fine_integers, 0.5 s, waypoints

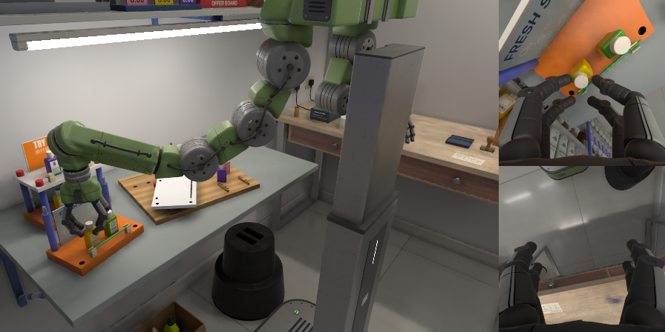R 10 -591 127, 0 0 -100, 97 -24 0, 126, tips 18 -74 147, 18 74 147, -18 74 147, -18 -74 147. L 388 608 101, 0 -1 -100, -57 -82 1, 28, tips 18 21 147, 18 -22 147, -18 -17 146, -18 17 146. Base. Camera -438 958 677, 57 -70 -44, -77 -64 2
991,-59098,12691,-24732,-19357,22,12610,1842,-7385,14667,1842,7367,14673,-1842,7367,14672,-1842,-7368,14672,38827,60801,10111,29916,-9373,24,2768,1830,2121,14691,1842,-2247,14684,-1842,-1729,14563,-1842,1702,14570,0,0,0

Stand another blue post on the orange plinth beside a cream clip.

982,-59114,12680,-24734,-19357,8,12610,1842,-7381,14669,1842,7362,14675,-1842,7362,14675,-1842,-7362,14675,38910,60755,12148,29919,-9376,25,3301,1830,2433,14689,1842,-2485,14680,-1842,-2425,14713,-1842,2424,14729,7,-9,0
